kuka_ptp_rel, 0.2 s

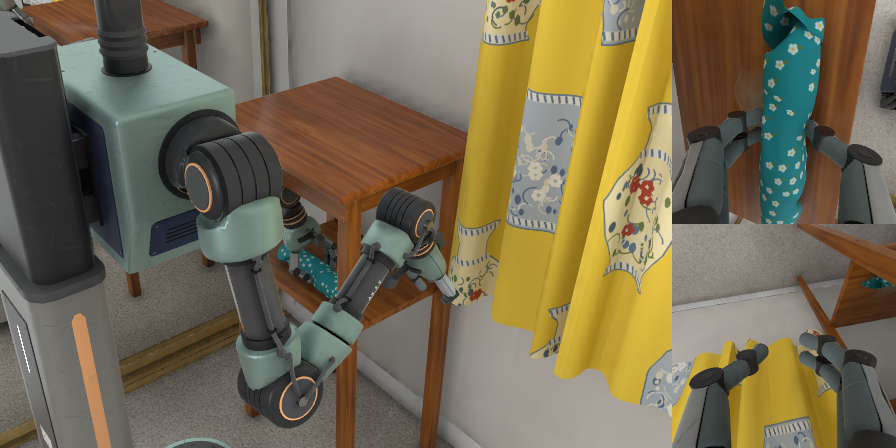R joints -2 11 131 16 -99 -77, 466 -236 779, 48 12 -87, 2 99 15, 33, tips 0 -26 145, 12 25 146, -12 24 146. L joints 7 -3 84 8 -73 -2, 526 180 567, 31 -17 -94, -95 -1 -31, 41, tips 0 29 145, 12 -29 147, -12 -29 146. Torso joints 578. Base. Camera -365 -980 1569, 54 67 -51, 78 -63 1

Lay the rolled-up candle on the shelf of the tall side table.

R: GRIP(33.8)
L: GRIP(26.8)
